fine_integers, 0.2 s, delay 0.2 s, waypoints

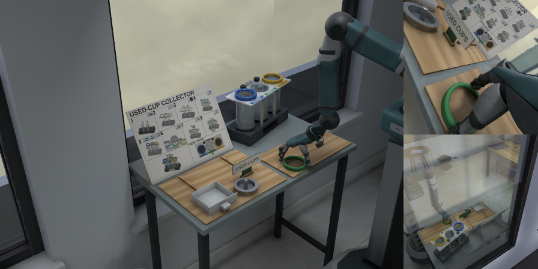R 213 -384 28, 0 0 -100, 34 -94 0, 96, tips 15 -11 123, 21 103 125, 4 106 125. Base. Camera 1557 540 1077, -58 -64 -50, -73 68 -3
21327,-38434,2786,30933,5409,-31,9600,1528,-1117,12333,2069,10333,12477,394,10571,12539,0,0,0

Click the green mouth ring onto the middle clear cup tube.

21324,-38385,2739,30948,5271,-26,7793,1539,-735,12480,2069,9797,12518,399,9699,12537,-24,-2,6
